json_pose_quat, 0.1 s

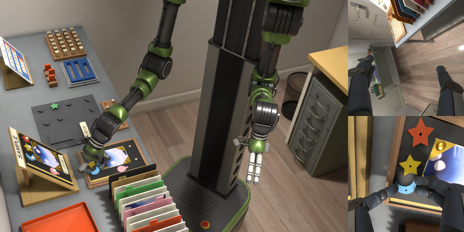R 582 -197 9, -2 -4 -100, -99 17 1, 29, tips 0 -23 128, 12 23 130, -12 23 131. L 404 374 240, 69 32 -65, -59 -28 -76, 126, tips 0 75 145, 12 -74 147, -12 -74 147. Base. Camera 1414 688 1434, -62 -40 -68, -60 80 8
{"right": {"position": [0.582, -0.197, 0.009], "rotation": [0.022, 0.644, -0.765, 0.009], "gripper": 0.029, "thumb": [0.000, -0.023, 0.128], "index": [0.012, 0.023, 0.130], "middle": [-0.012, 0.023, 0.131]}, "left": {"position": [0.404, 0.374, 0.240], "rotation": [0.352, -0.766, 0.488, -0.226], "gripper": 0.126, "thumb": [0.000, 0.075, 0.145], "index": [0.012, -0.074, 0.147], "middle": [-0.012, -0.074, 0.147]}, "base": [0.000, 0.000, 0.000]}

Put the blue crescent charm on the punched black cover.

{"right": {"gripper": 0.014, "thumb": [0.000, -0.019, 0.127], "index": [0.012, 0.021, 0.129], "middle": [-0.012, 0.022, 0.131]}}
